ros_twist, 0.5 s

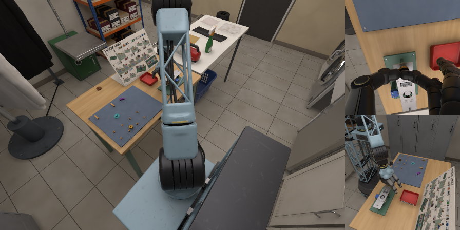R 562 -519 86, 7 -2 -100, 98 -21 7, 0, tips 0 -17 158, 30 95 176, 0 4 157, -30 94 176. Base. Camera -16 145 863, 36 -47 -81, -80 -60 0

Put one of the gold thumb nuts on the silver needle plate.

twist: {linear: {x: 0.000, y: 0.002, z: 0.001}, angular: {x: -0.01, y: 0.00, z: -1.80}}
gripper: {position: 0.000}
thumb: {thumb_x: 0.000, thumb_y: -0.003, thumb_z: 0.004}
index: {index_x: 0.000, index_y: 0.008, index_z: -0.005}
middle: {middle_x: 0.000, middle_y: 0.007, middle_z: 0.005}
ring: {ring_x: 0.000, ring_y: 0.009, ring_z: -0.005}
cmd_vel: {linear: {x: 0.000, y: 0.000}, angular: {z: 0.000}}
